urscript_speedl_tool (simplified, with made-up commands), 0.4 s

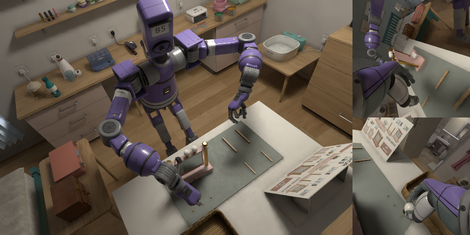R -74 932 331, -9 99 14, 81 16 -57, 18, tips 15 30 124, 24 62 125, 6 64 125, -10 42 57. L 196 855 685, 24 88 -40, 91 -7 40, 34, tips 15 -22 125, 24 -71 126, 7 -71 125, -10 -40 66. Base. Camera 1087, -12 75 65, 99 15 0

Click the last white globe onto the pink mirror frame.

right: speedl(in_tool([0.086, -0.119, -0.162, 0.02, 0.06, 0.28]), a=5)
right: rq_move(245)
right: set_thumb([0.000, 0.000, 0.000])
right: set_index([0.000, 0.000, 0.000])
right: set_middle([0.000, 0.000, 0.000])
right: set_ring([0.000, 0.000, 0.000])
left: speedl(in_tool([0.000, 0.000, 0.000, 0.00, 0.00, 0.00]), a=5)
left: rq_move(165)
left: set_thumb([0.000, 0.000, 0.000])
left: set_index([0.000, 0.000, 0.000])
left: set_middle([0.000, 0.000, 0.000])
left: set_ring([0.000, 0.000, 0.000])
set_base([0.000, 0.000, 0.000])
